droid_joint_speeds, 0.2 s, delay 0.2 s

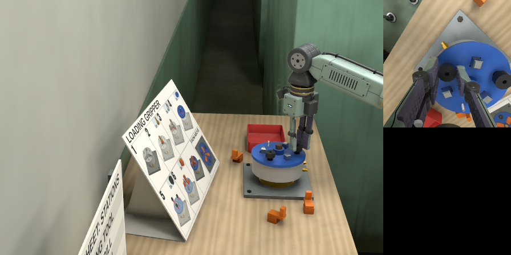R joints -99 111 68 109 -117 -103 -164, 544 264 990, -1 1 -100, 55 84 0, 26. Torso joints 586. Base. Camera 291 1678 1656, 34 -85 -40, -93 -38 0

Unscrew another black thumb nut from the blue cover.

[0.00, 0.00, 0.00, 0.00, 0.00, 0.00, 0.00, 0.66, 0.000, 0.000, 0.000, 0.00]
